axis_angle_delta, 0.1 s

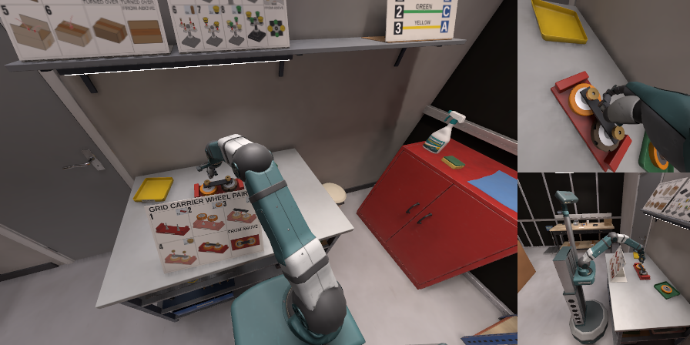R 682 194 131, -25 -7 -96, 93 26 -26, 0, tips 33 78 95, 29 110 121, 5 40 64. Base. Camera 19 150 792, 69 -20 -69, -28 -96 0

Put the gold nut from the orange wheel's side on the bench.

position: 2.1 2.7 0.0; rotation: 0.28 -0.93 0.25 7.3; thumb: 0.0 0.0 0.0; index: 0.0 0.0 0.0; middle: 0.0 -0.1 0.0
base: 0.0 0.0 0.0
